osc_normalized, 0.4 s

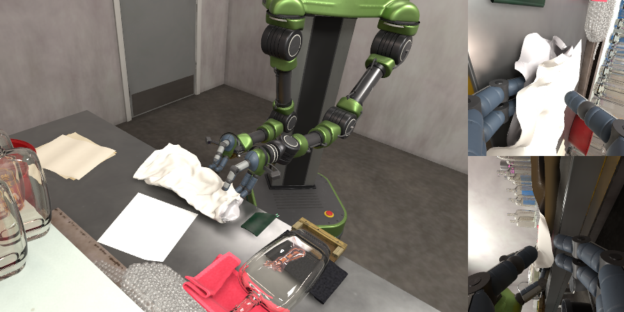R 448 -482 778, 91 -42 -1, -8 -14 -99, 17, tips 0 -18 145, 12 17 146, -12 17 147. L 618 -454 801, 52 -69 -50, 30 -40 86, 40, tips 0 29 145, 12 -28 147, -12 -28 146. Camera 1350 -570 1403, -83 13 -55, 11 99 7

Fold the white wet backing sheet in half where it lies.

[0.006, 0.000, -0.001, 0.002, -0.001, -0.003, 0.73, 0.000, 0.000, 0.000, 0.000, 0.000, 0.000, 0.000, 0.000, 0.000, 0.000, 0.000, 0.000, 0.000, 0.000, 0.000, 0.37, 0.000, 0.000, 0.000, 0.000, 0.000, 0.000, 0.000, 0.000, 0.000]
